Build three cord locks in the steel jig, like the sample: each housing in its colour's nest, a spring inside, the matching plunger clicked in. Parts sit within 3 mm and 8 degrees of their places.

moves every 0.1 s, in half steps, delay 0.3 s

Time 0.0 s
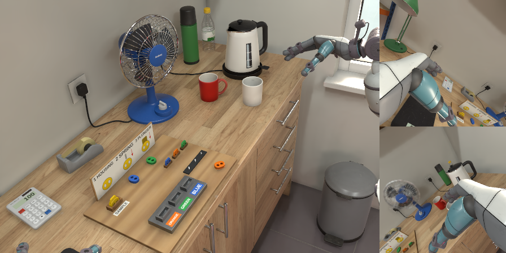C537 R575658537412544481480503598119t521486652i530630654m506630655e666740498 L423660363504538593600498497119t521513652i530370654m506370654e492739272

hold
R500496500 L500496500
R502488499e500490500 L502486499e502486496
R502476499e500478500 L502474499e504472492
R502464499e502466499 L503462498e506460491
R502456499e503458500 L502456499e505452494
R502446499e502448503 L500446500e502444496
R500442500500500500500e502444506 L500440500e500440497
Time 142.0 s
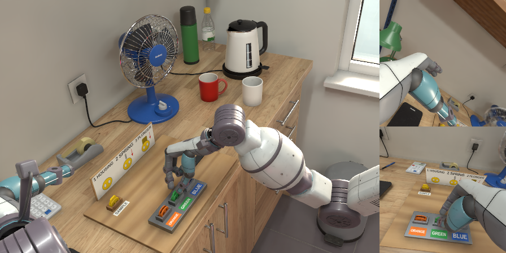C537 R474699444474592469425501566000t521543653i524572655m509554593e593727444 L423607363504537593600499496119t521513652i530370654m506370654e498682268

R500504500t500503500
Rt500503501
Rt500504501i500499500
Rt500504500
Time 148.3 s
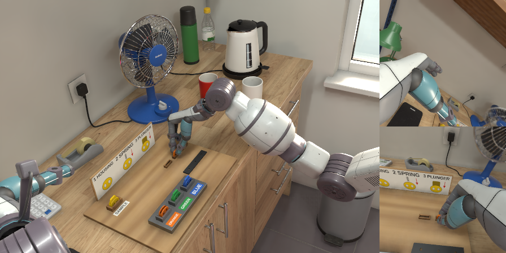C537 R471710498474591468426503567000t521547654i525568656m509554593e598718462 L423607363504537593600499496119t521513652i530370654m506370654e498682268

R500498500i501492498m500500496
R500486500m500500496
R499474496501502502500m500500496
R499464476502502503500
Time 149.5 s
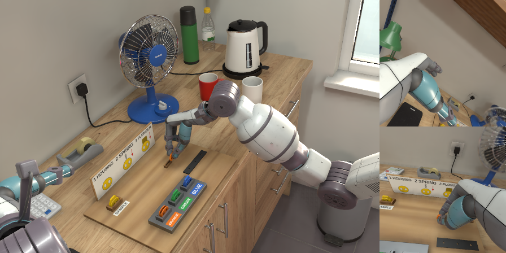C537 R470699480468591473427494568000t521548653i524568656m509555580e596722456 L423607363504537593600499496119t521513652i530370654m506370654e498682268

R494490384506500511500
R493492389506500511500e507516472
R496498400506498511500e513506497
R497504417504498509500e512508493
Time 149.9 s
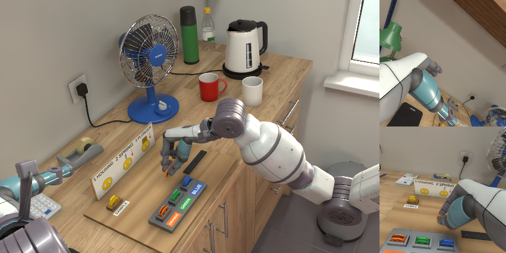C537 R469696457461589477427485567000t521548653i524568656m509556578e596728445 L423607363504537593600499496119t521513652i530370654m506370654e498682268

R496508432503498508500e507512477
R498516454
R498520471501500502500
R499516488501500502500
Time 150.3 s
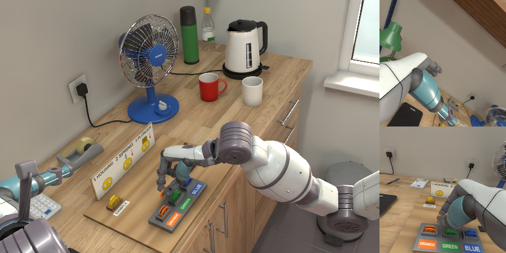C537 R467695436455587481428477566000t521548653i524568656m509556578e598730441 L423607363504537593600499496119t521513652i530370654m506370654e498682268

hold
hold
R501500502
hold
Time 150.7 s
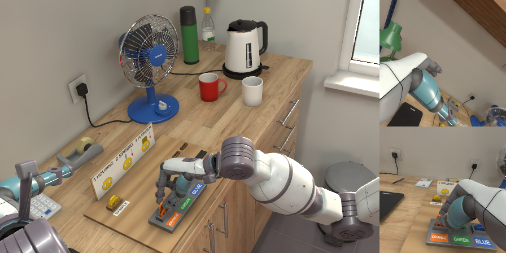C537 R467698429453586482429475565000t521548653i524568656m509556578e599733436 L423608362504537593600499496119t521513652i530370654m506370654e498682268

R500502500
R501504502497500500500
R501508502
R501508502
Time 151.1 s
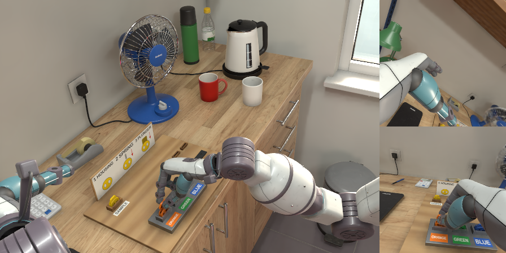C537 R467698430452586482429474565000t521548653i524568656m509556578e599733437 L423607363504537593600499496119t521513652i530370654m506370654e498682268

R502508499
hold
R502504499
R502504499
